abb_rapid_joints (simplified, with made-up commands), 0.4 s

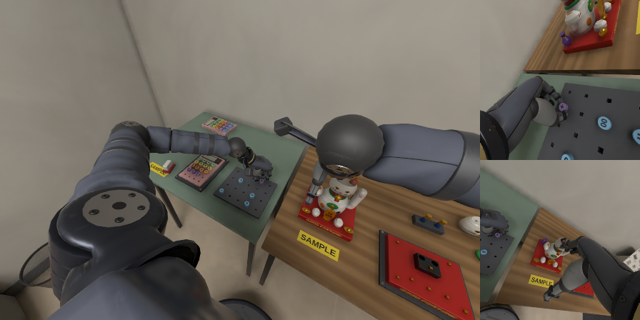R joints 107 5 -90 110 -109 95 -76, 433 85 270, 0 0 -100, 100 0 0, 96, tips 15 -12 123, 21 106 124, 4 106 125, -13 107 122, -28 104 102. L joints 61 69 -83 102 74 -34 1, 525 304 28, 2 -1 -100, -83 56 -3, 7, tips 15 -31 125, 15 -62 126, 7 -44 75, -10 -41 66, -22 -39 60. Torso joints 685. Base. Camera 111 56 601, 53 49 -69, 67 -74 0
T_ROB_R: MoveAbsJ [106.8,5.2,-89.7,110.0,-109.5,95.4,-76.1], v10, fine, tool0;
T_ROB_R: g_MoveTo 96.0;
T_ROB_R: Set_thumb [14.9,-12.0,123.1];
T_ROB_R: Set_index [21.1,105.6,124.2];
T_ROB_R: Set_middle [3.9,106.3,125.3];
T_ROB_R: Set_ring [-12.6,106.7,121.6];
T_ROB_R: Set_little [-28.2,104.4,102.2];
T_ROB_L: MoveAbsJ [60.6,69.2,-83.2,102.0,73.9,-33.5,1.5], v10, fine, tool0;
T_ROB_L: g_MoveTo 6.9;
T_ROB_L: Set_thumb [15.1,-31.0,124.6];
T_ROB_L: Set_index [15.5,-61.9,125.9];
T_ROB_L: Set_middle [6.6,-43.9,74.5];
T_ROB_L: Set_ring [-10.1,-40.7,65.8];
T_ROB_L: Set_little [-21.7,-38.8,59.8];
Set_torso [685.1];
Set_base [0.0,0.0,0.0];

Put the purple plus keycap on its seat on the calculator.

T_ROB_R: MoveAbsJ [106.8,5.2,-89.7,110.1,-109.5,95.4,-76.1], v10, fine, tool0;
T_ROB_L: MoveAbsJ [61.1,69.7,-82.8,102.6,74.3,-34.4,1.5], v20, fine, tool0;
T_ROB_L: g_MoveTo 0.0;
T_ROB_L: Set_thumb [16.1,-45.3,119.7];
T_ROB_L: Set_index [17.7,-47.1,120.3];
T_ROB_L: Set_middle [6.6,-43.9,71.5];
T_ROB_L: Set_ring [-10.1,-40.7,63.2];
T_ROB_L: Set_little [-20.7,-39.8,57.8];
